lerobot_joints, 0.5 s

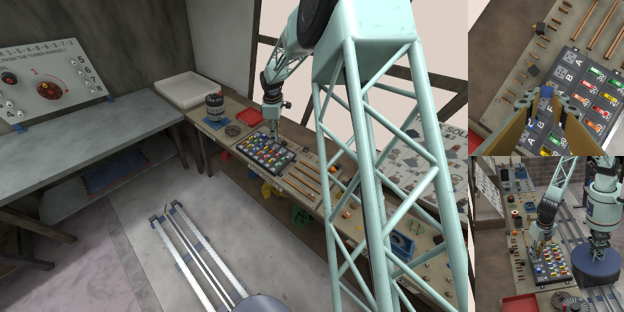R joints -47 51 80 -17 51 124, 714 615 80, 16 -16 -97, -91 -40 -9, 26. Torso joints 155. Base. Camera 35 266 711, 47 48 -74, 71 -70 0
{"j1.pos": -46.7, "j2.pos": 51.1, "j3.pos": 79.8, "j4.pos": -16.9, "j5.pos": 50.6, "j6.pos": 124.4, "grip.pos": 15, "t1.pos": 154.9, "forward.pos": 0.0, "left.pos": 0.0, "turn_left.pos": 0.0}

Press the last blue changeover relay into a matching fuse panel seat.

{"j1.pos": -36.7, "j2.pos": 45.4, "j3.pos": 93.5, "j4.pos": 19.0, "j5.pos": 32.0, "j6.pos": 95.5, "grip.pos": 0, "t1.pos": 154.7, "forward.pos": 0.0, "left.pos": -0.1, "turn_left.pos": 0.0}
